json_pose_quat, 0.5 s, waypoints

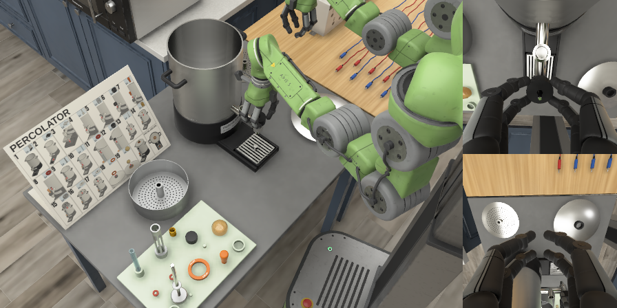R 494 -370 270, 0 0 -100, -97 26 0, 12, tips 19 -14 146, 18 14 147, -18 14 147, -18 -14 146. L 473 -51 182, 0 0 -100, -24 -97 0, 31, tips 18 24 146, 18 -23 147, -18 -22 147, -18 23 147. Base. Camera 137 813 1256, 26 -53 -81, -89 -45 1
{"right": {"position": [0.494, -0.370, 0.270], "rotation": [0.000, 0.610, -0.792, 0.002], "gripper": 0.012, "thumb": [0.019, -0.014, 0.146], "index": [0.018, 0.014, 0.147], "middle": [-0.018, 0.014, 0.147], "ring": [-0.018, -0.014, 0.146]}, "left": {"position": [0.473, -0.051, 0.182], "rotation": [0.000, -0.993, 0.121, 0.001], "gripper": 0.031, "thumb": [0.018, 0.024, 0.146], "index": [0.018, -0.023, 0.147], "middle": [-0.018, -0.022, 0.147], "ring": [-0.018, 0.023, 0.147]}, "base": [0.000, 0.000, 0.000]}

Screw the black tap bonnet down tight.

{"left": {"position": [0.474, -0.051, 0.181], "rotation": [-0.002, -0.915, 0.403, -0.001], "gripper": 0.009, "thumb": [0.018, 0.002, 0.138], "index": [0.018, 0.008, 0.133], "middle": [-0.018, 0.007, 0.133], "ring": [-0.018, -0.007, 0.133]}}
